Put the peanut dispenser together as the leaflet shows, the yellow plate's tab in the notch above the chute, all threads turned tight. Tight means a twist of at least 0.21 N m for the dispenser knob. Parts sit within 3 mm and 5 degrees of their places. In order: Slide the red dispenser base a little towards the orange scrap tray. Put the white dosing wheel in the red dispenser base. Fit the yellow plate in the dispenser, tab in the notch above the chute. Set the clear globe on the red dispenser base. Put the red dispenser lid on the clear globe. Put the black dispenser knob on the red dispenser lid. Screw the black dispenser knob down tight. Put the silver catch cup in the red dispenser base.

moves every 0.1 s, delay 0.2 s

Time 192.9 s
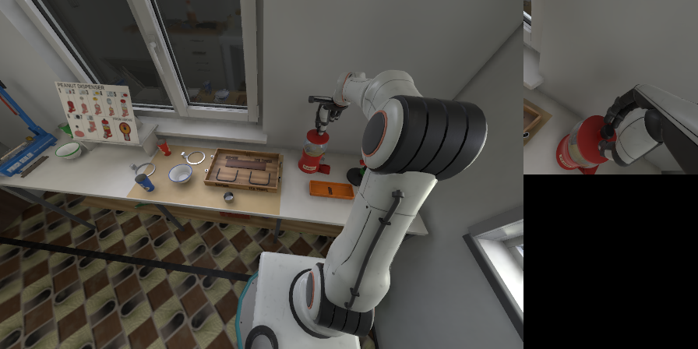C552 R567634425501600499515501599037t521537676i534595678m509596677r486557593l470556585e545541295

R500498500500474502500
R500498500500473502500
R500499499501469501500
R500499499500465501500
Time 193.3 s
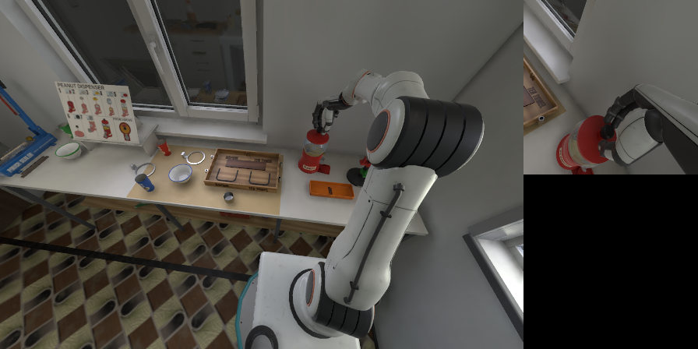C552 R566634425501600499474501597037t521537676i534595678m509596677r486557594l469556585e550544299

R500499499499462502500t500504500i500496500m500496500
R500499500499461502500
R500500499499463501500t500504500i500496500m500496500
R499499499499467501500t500503500i500496500m500496500
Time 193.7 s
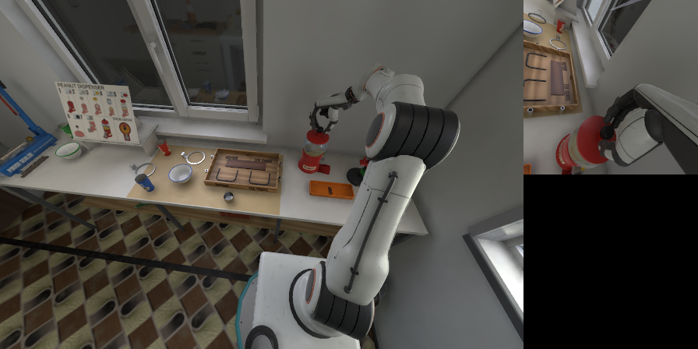C552 R566634425501600500430501571035t522538676i534594678m509595677r486557594l469556585e557552309

R499499499499471501500t500503500i500496500m500496500
R499500499499481501500t500499500i500496500m500496500
R499500498498492501500i500501500m500496500
R499499498m500496500
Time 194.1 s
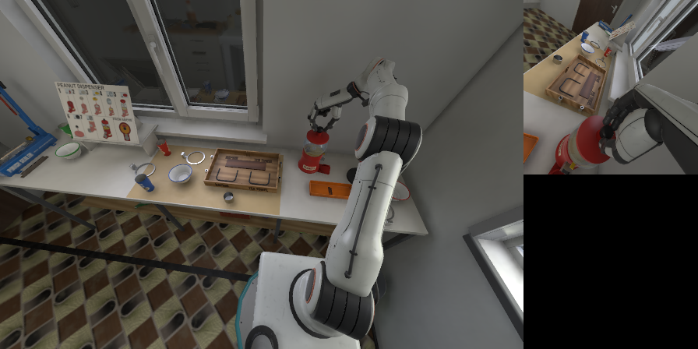C552 R567634425501600501404500529026t522542676i534590678m509589677r486557594l469556585e562569323

Rt500502500i499498500m500501500
R500500498500501500500t500507499i499495499m500498499r500500498l501500498
R500499498500510500500r500500496l501501496
R500499498500521500500t500506499m500497499r500500496
